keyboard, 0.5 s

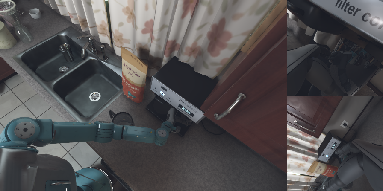R 52 430 -99, -42 0 91, 82 43 38, 96, tips 15 -12 123, 21 106 124, 4 106 125. L 293 790 351, 92 30 26, 27 -1 -96, 96, tips 15 19 119, 21 -113 120, 4 -113 121. Camera 1842, 6 86 50, 100 -7 0

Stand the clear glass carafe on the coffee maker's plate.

L> a82 s65 q5 thumb 0 6 -4 index 0 -6 -4 middle 0 -8 -5
